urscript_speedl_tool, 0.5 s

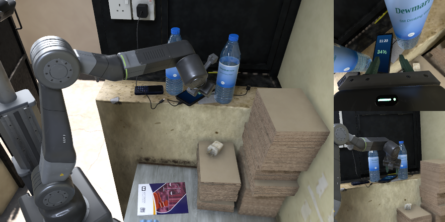R 128 566 807, 25 73 63, 79 23 -57, 56. Camera 1013, 0 64 77, 100 1 0

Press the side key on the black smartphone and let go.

speedl(in_tool([-0.030, 0.015, -0.096, -0.14, -0.20, -0.10]), a=5)
rq_move(115)
